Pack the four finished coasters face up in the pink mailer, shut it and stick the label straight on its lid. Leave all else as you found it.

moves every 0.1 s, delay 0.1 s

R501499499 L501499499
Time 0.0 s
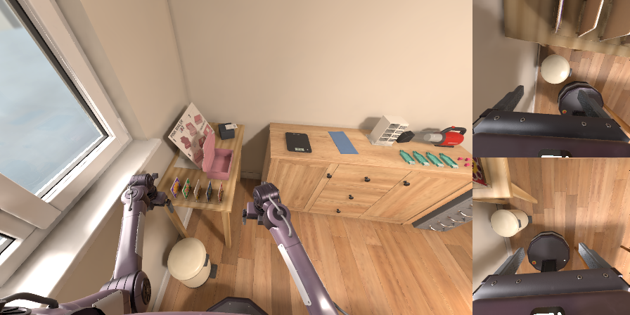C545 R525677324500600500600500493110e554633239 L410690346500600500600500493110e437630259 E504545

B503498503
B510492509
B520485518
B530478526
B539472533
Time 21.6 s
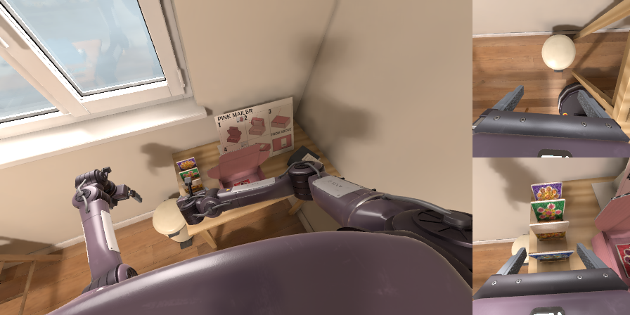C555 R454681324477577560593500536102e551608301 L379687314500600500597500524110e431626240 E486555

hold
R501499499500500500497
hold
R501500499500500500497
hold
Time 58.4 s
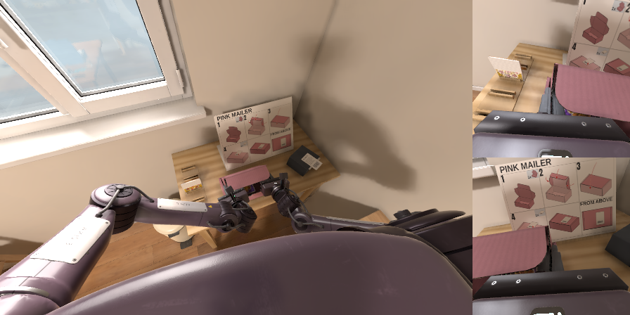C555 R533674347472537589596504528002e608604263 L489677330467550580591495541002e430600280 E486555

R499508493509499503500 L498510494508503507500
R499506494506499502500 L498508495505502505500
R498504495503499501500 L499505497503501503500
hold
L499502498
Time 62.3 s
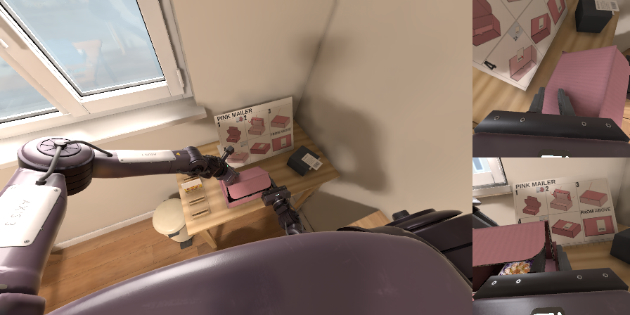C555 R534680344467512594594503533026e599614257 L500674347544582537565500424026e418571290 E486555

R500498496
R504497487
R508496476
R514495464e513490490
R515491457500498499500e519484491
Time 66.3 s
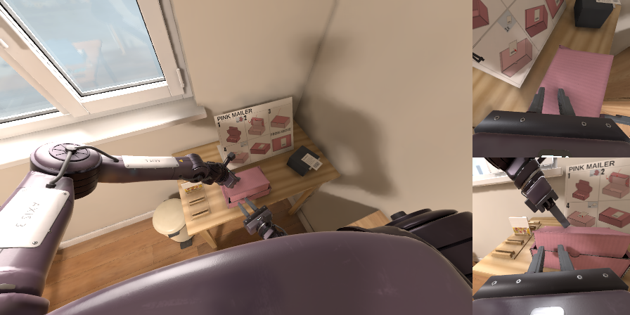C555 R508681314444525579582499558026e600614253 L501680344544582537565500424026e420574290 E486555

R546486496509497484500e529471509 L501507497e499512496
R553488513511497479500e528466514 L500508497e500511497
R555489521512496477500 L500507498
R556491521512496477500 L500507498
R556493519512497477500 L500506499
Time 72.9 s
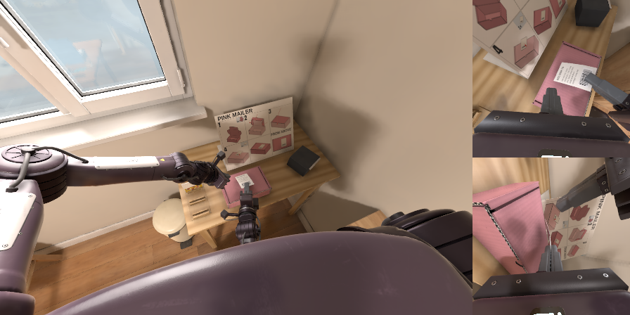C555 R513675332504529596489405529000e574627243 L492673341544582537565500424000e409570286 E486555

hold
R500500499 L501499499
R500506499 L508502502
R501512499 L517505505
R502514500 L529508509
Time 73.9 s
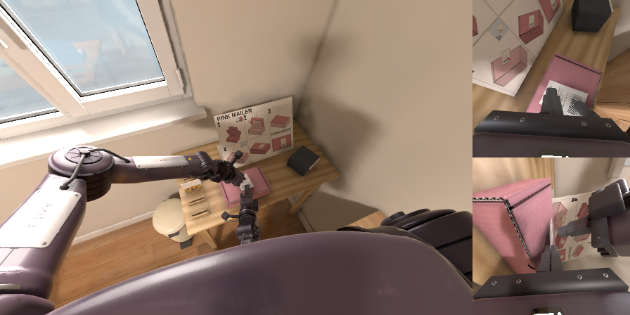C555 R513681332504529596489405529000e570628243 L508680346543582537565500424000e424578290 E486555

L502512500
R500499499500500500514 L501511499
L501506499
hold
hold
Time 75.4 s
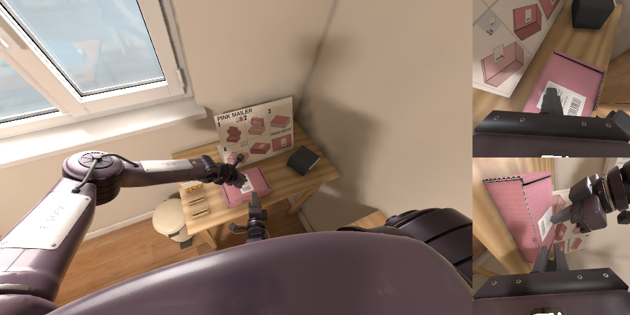C555 R522677321504529596489405529018e578624233 L510684346544582537565500424000e428581290 E486555

R536474492500500500535 L506498481
R528479494 L504507485
R519486496e516488495 L501511493
R509493498 L499508498
L498503498
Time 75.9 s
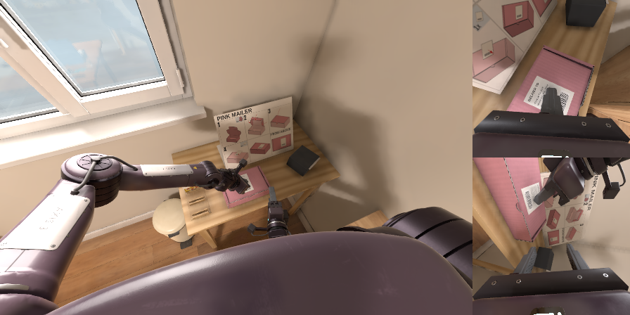C555 R537666318504529596489405530060e595614229 L512685340544582538565500424000e426582290 E486555

L499497495e500495502
L501491491
L505491486
L506499481
L504507485
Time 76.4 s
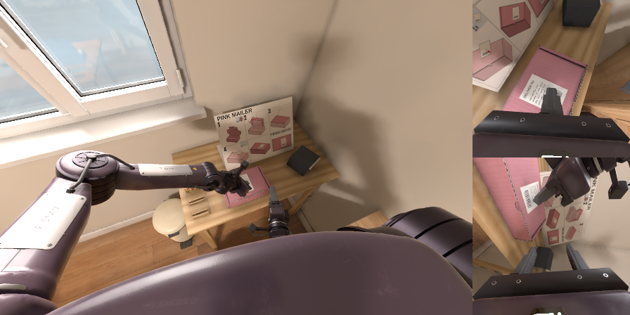C555 R537666317504529596489405529060e595614228 L514683335544582537565500424000e425581289 E486555

L501511494
L500507498500501500500
L499502499
L498494498
L495483497500500500540e492487503
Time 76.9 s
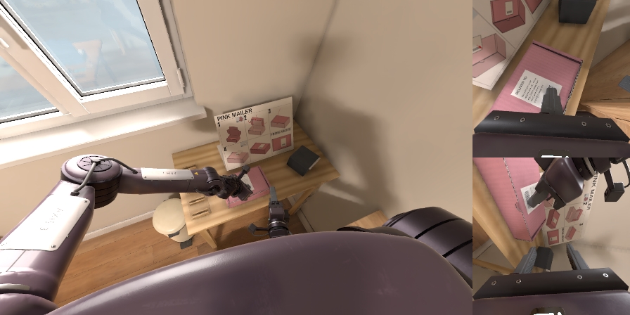C555 R537666318504529596489405529060e595614228 L515685333544582537564500424000e426583289 E486555

L488468495500500500540e481477502
L478460491500500500540e470472498
L465463486500500500540e462471492
L456470482500500500540e457473485
L454473482500500500540e456475479
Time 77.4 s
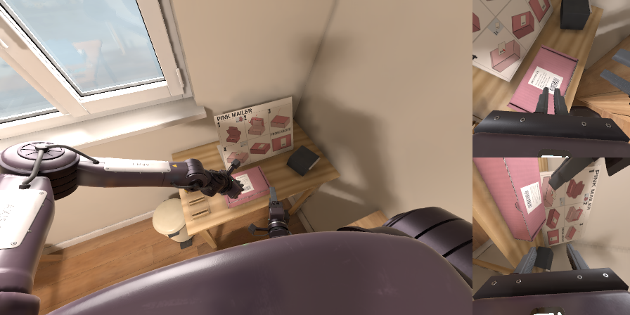C555 R537666317504529596489405529060e595614228 L502668328544582537565500424017e412571288 E486555

L457475483500500500535e458478475
L467482486e468484478
L478488490e480487485
L489493495e490493492
hold
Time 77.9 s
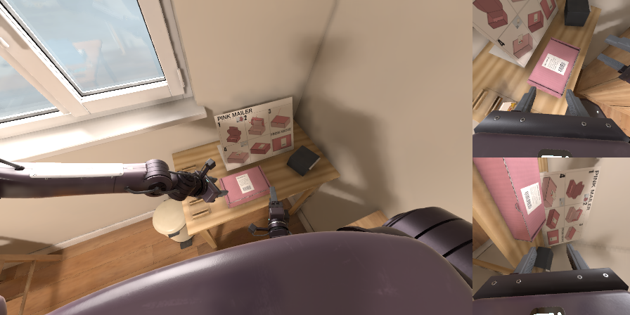C555 R537666318504529596489405529060e596614228 L485658322544582537565500424060e394560277 E486555

hold
hold
hold
hold
R501500498
hold
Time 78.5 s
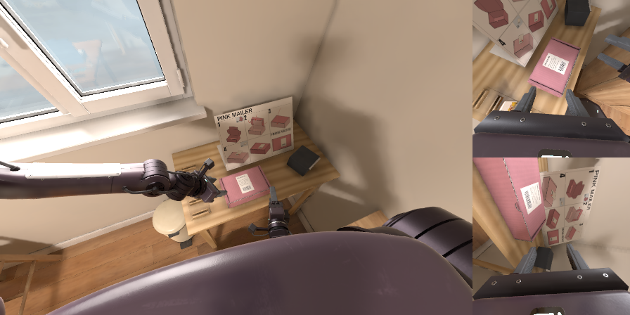C555 R537666318504529596489405529060e596614228 L484657322544582537565500424060e393560276 E486555

R501500499
hold
hold
hold
hold
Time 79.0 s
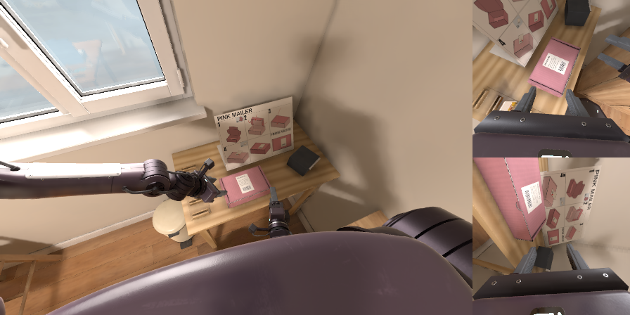C555 R538666317504529596489405529060e596614228 L485657321544582537565500424060e393560276 E486555

hold
hold
hold
hold
hold
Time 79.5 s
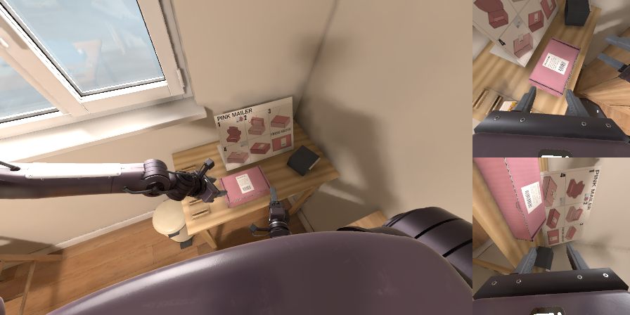C555 R538666317504529596489405529060e596614228 L485657321544582537565500424060e393560276 E486555

done
